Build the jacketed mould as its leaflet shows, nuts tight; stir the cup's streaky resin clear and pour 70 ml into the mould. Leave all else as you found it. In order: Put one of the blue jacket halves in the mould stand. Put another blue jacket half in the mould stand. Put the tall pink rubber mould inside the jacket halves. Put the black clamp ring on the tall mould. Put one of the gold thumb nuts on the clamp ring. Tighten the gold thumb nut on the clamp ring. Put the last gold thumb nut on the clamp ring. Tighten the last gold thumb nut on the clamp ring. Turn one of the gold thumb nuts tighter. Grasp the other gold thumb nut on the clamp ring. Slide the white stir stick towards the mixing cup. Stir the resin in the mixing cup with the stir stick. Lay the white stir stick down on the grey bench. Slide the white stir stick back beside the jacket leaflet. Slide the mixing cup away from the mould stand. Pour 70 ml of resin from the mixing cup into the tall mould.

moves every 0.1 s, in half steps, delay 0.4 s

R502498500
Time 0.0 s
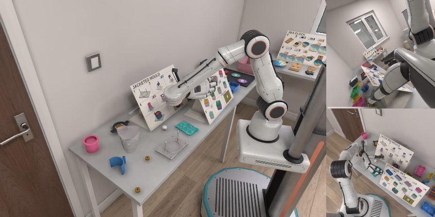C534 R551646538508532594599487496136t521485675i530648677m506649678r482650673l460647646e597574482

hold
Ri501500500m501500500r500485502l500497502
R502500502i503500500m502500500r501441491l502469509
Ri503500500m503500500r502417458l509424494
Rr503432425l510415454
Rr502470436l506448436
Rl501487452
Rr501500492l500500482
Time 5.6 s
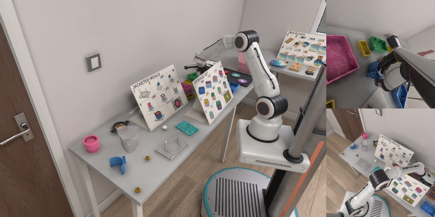C534 R579705646526596497511500599026t521543676i534590678m509590678r486557594l469555585e608588538

Rt500503500i500497500m500498500
Rt500505500i500495500m500495500
Rt500505500
Rt500504500i500495500m500495500
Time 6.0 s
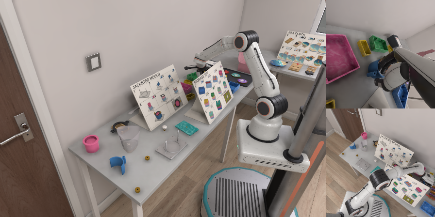C534 R579706646526597497511500599026t521543676i534590678m509590678r486557594l469555585e608588538

Rt500504500i500495500m500495500
Rt500504500i500495500m500495500
Rt500504500i500495500m500495500
Rt500504500i500495500m500495500
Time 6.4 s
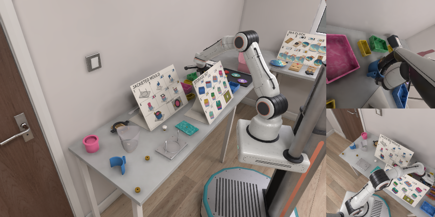C534 R579706646526597497511500599016t521548676i534585678m509585678r486557594l469555585e608588538

Rt500499500i499499500m500495500
Rt501507498i499497499m500497499r500500499l501500499
Rt502521492i498491496m499493495r500501496l501501497
Rt504534486i497485493m499488492r500500496l501501496
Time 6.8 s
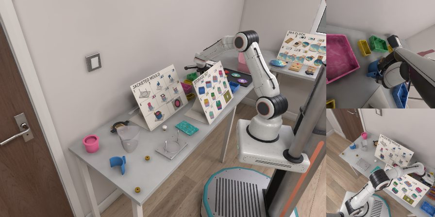C534 R579706646526597497511500599006t521552677i534579678m509579678r486557594l469555585e608588538

Rt504535485i496483493m499485492r500500496l501501496
Rt504533486r500500496l501501496
Rr500500496
Rr500501496l500501497
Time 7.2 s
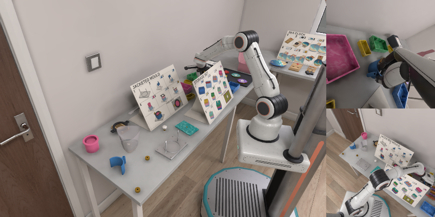C534 R579706646526597497511500599003t522554676i534578678m509578677r486557591l470556583e608588538

Rr500501496l500501497
R502496498
R502486498r499501496l500501497
R500472498
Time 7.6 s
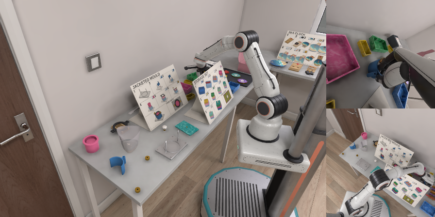C534 R579706646526597497511500599001t522555676i533577678m510578677r486557586l470557578e608588538

R495454491
R488436479m497484492r500502498l500500498
R470420455
R456412434
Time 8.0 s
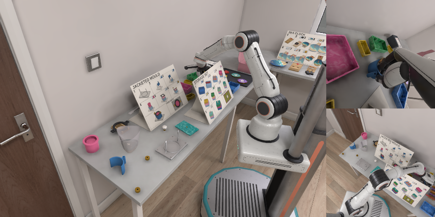C534 R580704646526597497511500599001t522555676i533577678m510578677r486558582l469559574e608588537

R447408423
R445410419
R443416416
R442420412
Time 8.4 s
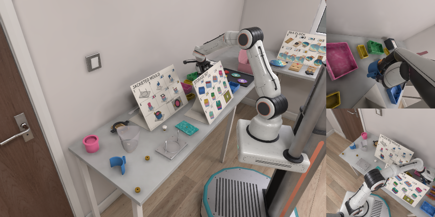C534 R575690639526597498511499599002t521555676i533577678m508578677r486560580l469559572e610582531

R440428410496502500500
R438434406496504500500
R439442402498504498500
R437446400498504498500
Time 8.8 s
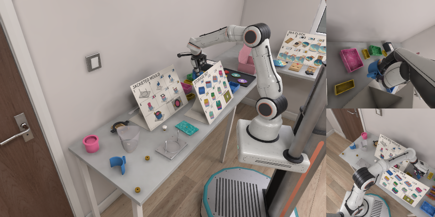C534 R563672622526597499511499599002t521555676i533577678m508578677r486560579l469559572e611575517

R433448397
R435450398498504498500
R437454396
R438458392496504498500
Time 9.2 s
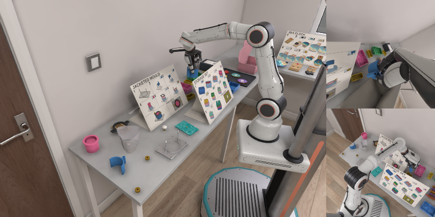C534 R549658602526597498513498599002t521555676i533577678m508578677r486560579l469559572e612571507

R446470389
R451484381
R461498376498502500500
R469510375t503532486r499501500
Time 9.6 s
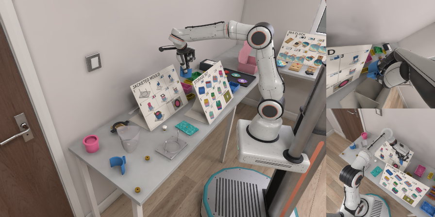C534 R535648580527596499515497599002t521555676i533577678m508578677r486560579l469559572e609571501

R477524375
R481532376
R483536374
R485536376
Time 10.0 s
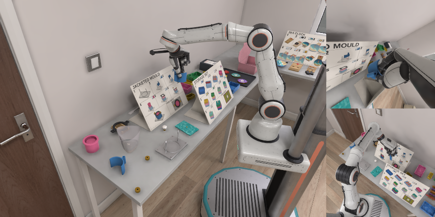C534 R525646555527596498517497599002t521555676i533577678m508578677r486560579l469559572e606571495

R485536376
R485534378
R485536376
R485536374
